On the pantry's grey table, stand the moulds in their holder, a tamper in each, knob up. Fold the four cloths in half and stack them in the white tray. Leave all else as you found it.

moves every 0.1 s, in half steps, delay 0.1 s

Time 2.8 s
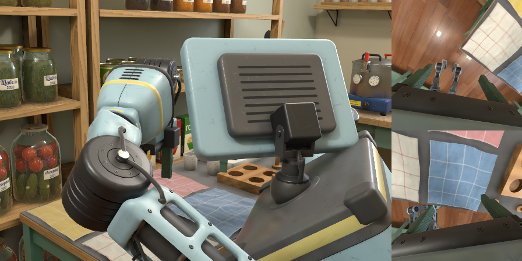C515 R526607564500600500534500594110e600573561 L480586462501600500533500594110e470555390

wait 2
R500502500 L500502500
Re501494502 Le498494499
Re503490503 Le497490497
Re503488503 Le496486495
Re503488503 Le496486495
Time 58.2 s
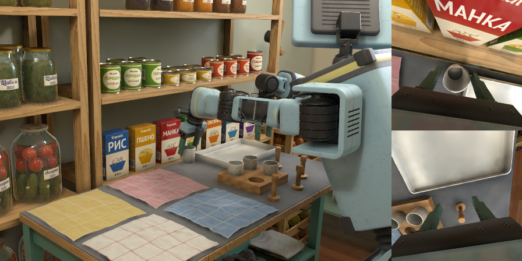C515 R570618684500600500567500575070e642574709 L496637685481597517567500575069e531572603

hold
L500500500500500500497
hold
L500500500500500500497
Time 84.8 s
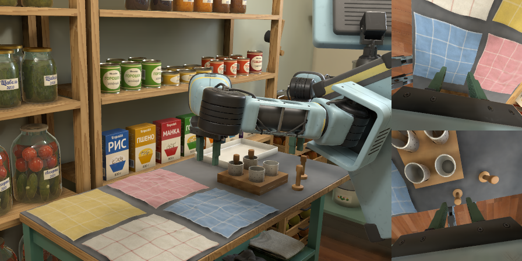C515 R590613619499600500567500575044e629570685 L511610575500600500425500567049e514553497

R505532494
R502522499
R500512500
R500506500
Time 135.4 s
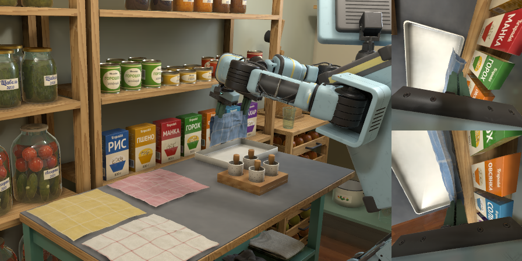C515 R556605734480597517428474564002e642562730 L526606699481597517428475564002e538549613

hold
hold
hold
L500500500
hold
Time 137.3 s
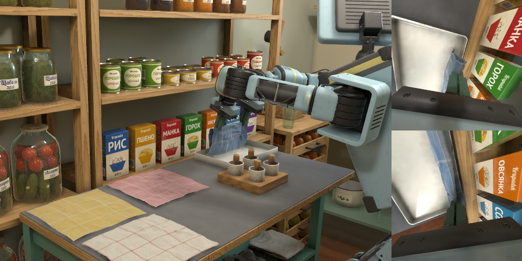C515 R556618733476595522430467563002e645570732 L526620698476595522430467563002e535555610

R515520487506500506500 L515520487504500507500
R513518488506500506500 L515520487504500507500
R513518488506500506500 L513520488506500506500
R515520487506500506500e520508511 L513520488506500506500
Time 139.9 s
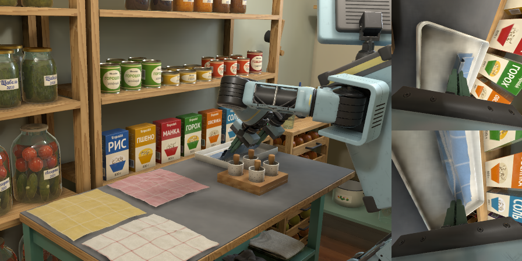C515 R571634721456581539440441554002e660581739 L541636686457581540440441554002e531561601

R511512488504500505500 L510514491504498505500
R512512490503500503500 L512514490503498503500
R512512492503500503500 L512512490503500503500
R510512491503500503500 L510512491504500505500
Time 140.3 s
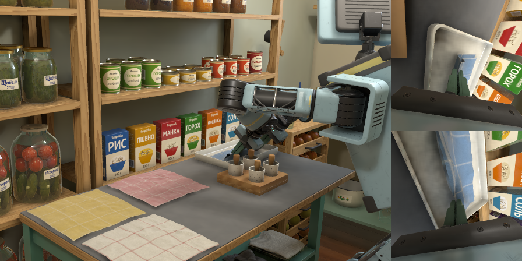C515 R573637719453578542442438552002e661584739 L543639683454578542442438552002e531564601

R506510492503500503500 L506510494
R503506497 L505506496
R502502499
R502502499
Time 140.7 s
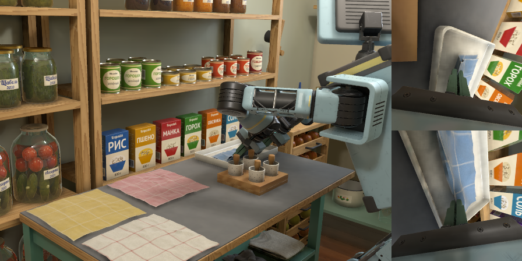C515 R574638718452577543443436551002e662585739 L544640682453577542442436551002e531565601

hold
hold
L499502498
R501504498 L501504498
R503506497 L503508497
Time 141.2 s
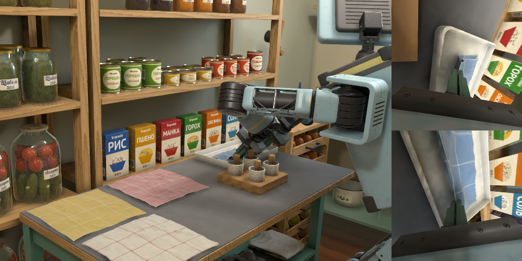C515 R574639717452577543443436552002e662585739 L544640682453577542442436551002e531565601

R505508496 L505510496
R505506496 L505508496
R503506497 L501504498
hold
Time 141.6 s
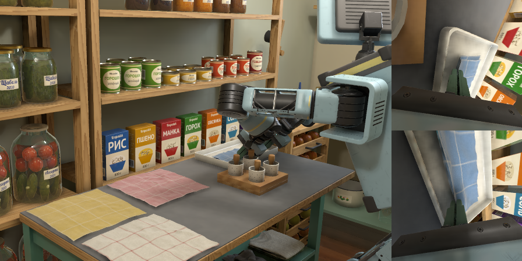C515 R575640717452577543443436552002e662586738 L545642682453577542442437551002e531567601

hold
L500500500
hold
R500498500500500500518 L500500500501500502518
R497496503 L497496503
R494494506 L495494504
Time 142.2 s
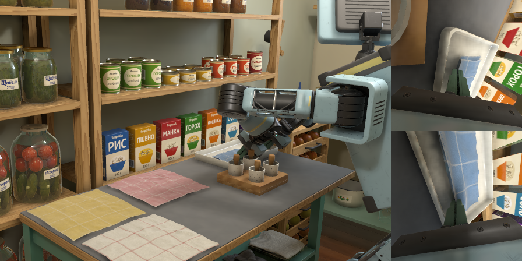C515 R575640716452577543443436552012e662586739 L545642681452577543443436551012e531567601

R495494504 L495492506
R497496503e496490501 L495496504
hold
L500500500
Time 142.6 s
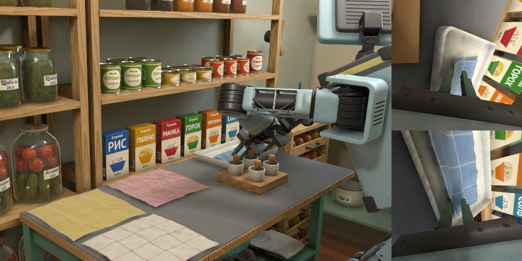C515 R574639718452577543443436551020e661584739 L544641682452577543443436551020e531566601

R500500500
hold
L500498500
R503496497 L503496497
R506490494 L505492494
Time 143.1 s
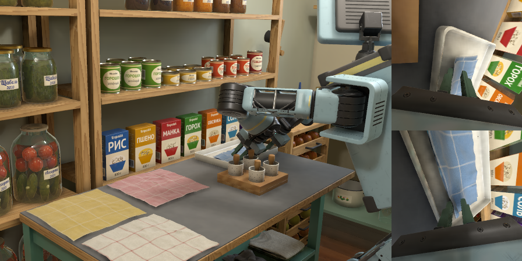C515 R574639717452577543443436552020e662584739 L544640682452577543443436551020e531566601

R508484491 L508486491
R512480490 L512480490499500498500
R512472490499500496500 L514472490499500496500e498474494
R510462493496500493500 L510462491496500495500
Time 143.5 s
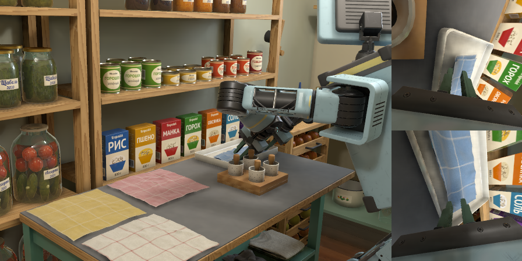C515 R577634715453578542442437552020e662582739 L547636680453577542442437551020e530562599

R505452496491500490500 L505452496491500490500
R498448501487500485503 L500448500485500486503
R494450508486500483500 L495448504484500482500
R492456509484500482508 L492456507483500480509
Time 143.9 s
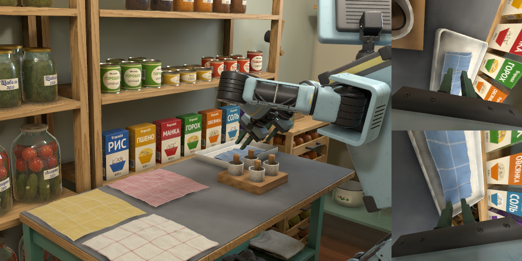C515 R577623715461585535436448557023e661575740 L547625680461585535436448557023e530554598

R487468512483500480500 L489468512481500481500
R482476516481500479506 L484476515481500479506
R482482516480500477500 L482482516480500477500
R482482516480500477507 L482482516481500479507
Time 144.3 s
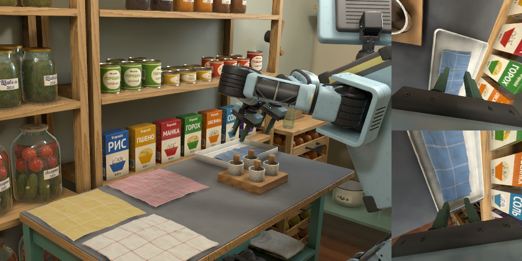C515 R574617718476595522429468563035e656570739 L543619683476595522429468563035e531551599

R482484516481502479500 L484482515481500479500
R482482516483502480504 L484482515481500479504
R484482515484500482500 L486482515481502481500
R487486512485500484503 L486486510485500484503
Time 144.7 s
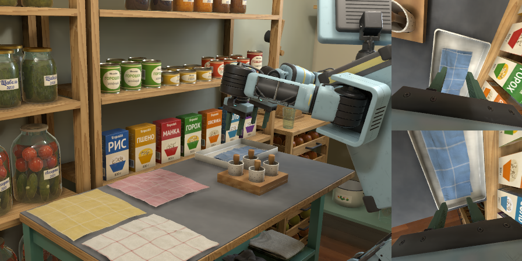C515 R570613721491599508426488567046e649568735 L540615686492599507426489567046e534551606

R490490509490500486500 L490488509490500488500
R492492507493500490500 L492492507493500490500
R494492506494500494500 L495494504494500494500
L497496503495500497500
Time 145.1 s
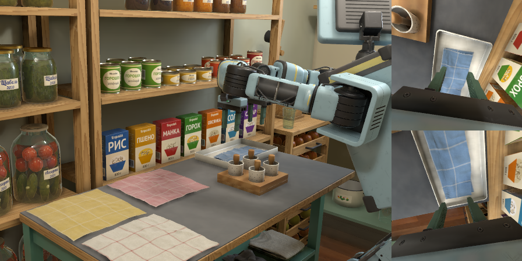C515 R568611723500600500426500567049e644566731 L538613688500600501426499567049e536552610

hold
R500500500500500500500 L500500500500500500500
L500500500
hold
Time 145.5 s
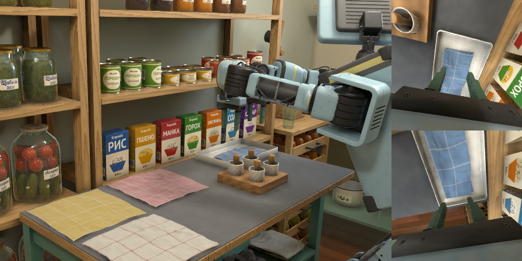C515 R568611723500600500426500567049e644566731 L538613688500600500426500567049e536552611

hold
B500501500
B500504500
B500507500
B500510500
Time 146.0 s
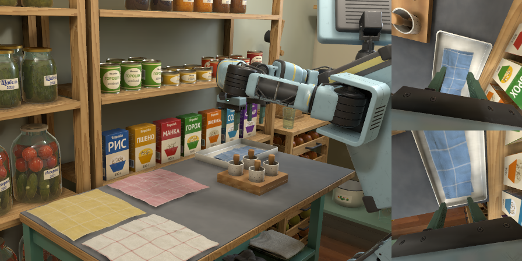C515 R567611722500600500426500567049e643566730 L537613687500600500426500567049e535552610

B500513500
B500515500
B500517500
B500519500
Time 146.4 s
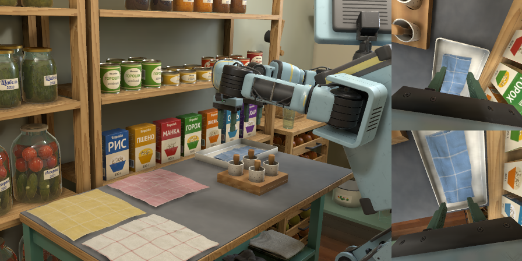C515 R562611717500600500426500567049e638566725 L532613682500600500426500567049e531552605

B500522501
B500525501
B500527500
B500528500
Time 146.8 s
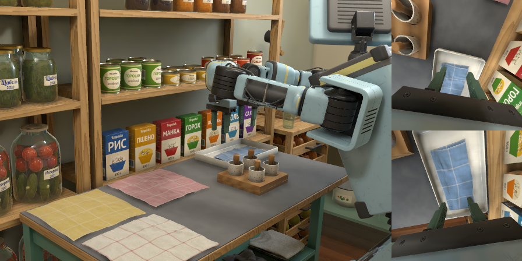C515 R555611709500600500426500567049e631566717 L525613674500600500426500567049e524552597

B499530500
B499532500
B500534500
B500535501
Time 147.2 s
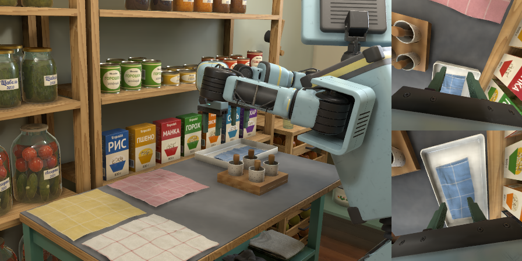C515 R546611698500600500426500567049e621566707 L516612663500600500426500567049e514552586

B500536501
B500537500
B500537500
B500538500
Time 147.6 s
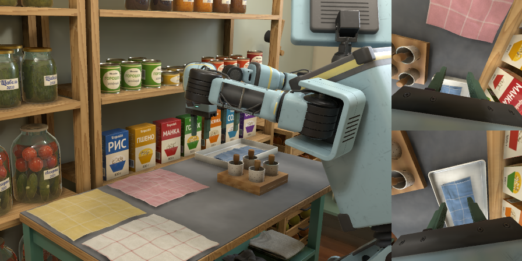C515 R535611686500600500425500567049e610566695 L505613651500600500425500567049e503552574

B500539501
B500539501
B500539500
B499539500
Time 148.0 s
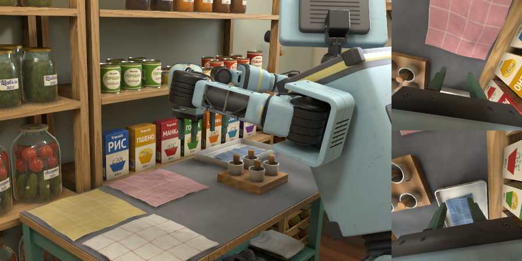C515 R523611673500600500425500566049e598566682 L493613638500600500425500567049e492552561

B499538500
B500537501
B500537501
B500536500
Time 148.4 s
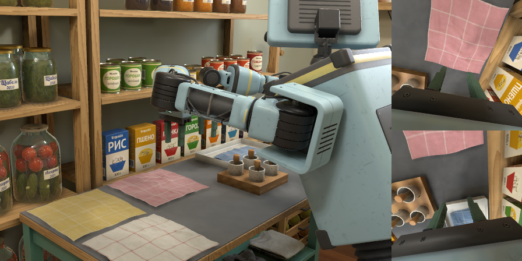C515 R511611660500600500425500566049e587566669 L482613625500600500425500566049e481552548

B500535500
B500533500
B500532500
B500530500
